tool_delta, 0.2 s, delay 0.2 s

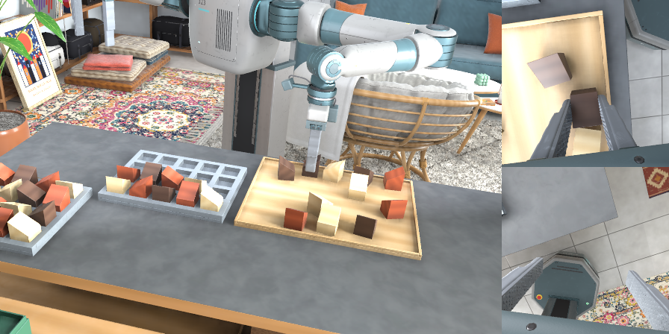R -408 363 1398, 0 100 0, -77 0 64, 128. L 195 580 1138, 0 100 0, 20 0 98, 39. Base. Camera 620, 3 47 88, 100 -7 0

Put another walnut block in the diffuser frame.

R500500500 L501499471500500500488 B500500500
